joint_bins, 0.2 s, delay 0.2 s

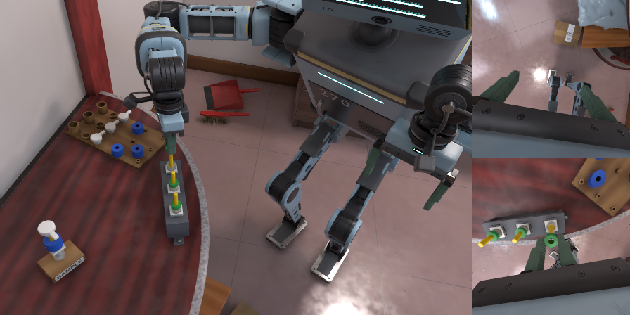R joints 118 60 -76 115 87 -96 87, 494 -294 149, 0 0 -100, -54 -84 0, 23. L joints 151 53 -83 131 116 -99 81, 380 206 297, 0 0 -100, 0 -100 0, 110. Torso joints 209. Base. Camera 961 229 805, -59 -40 -70, -63 77 9

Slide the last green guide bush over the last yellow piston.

120 128 125 127 120 135 127 21 128 128 128 128 128 128 128 255 128 128 128 128
